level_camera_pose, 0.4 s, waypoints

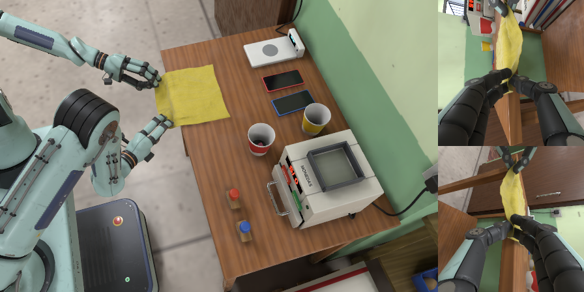R -176 1012 596, 51 26 82, 33 -94 10, 0, tips 0 -7 178, 15 8 179, -15 8 178. L -229 1012 772, 92 29 -25, -33 94 -10, 0, tips 0 7 177, 15 -7 179, -15 -8 179. Camera 1878, 1 89 45, 100 -1 0
R456753399551526582533406510000t500500500i500500500m500500500 L443753443592529475467594490000t500500500i500500500m500500500

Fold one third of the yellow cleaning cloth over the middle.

Rt500525486i500480490m500482491 Lt500476486i500520490m500520490
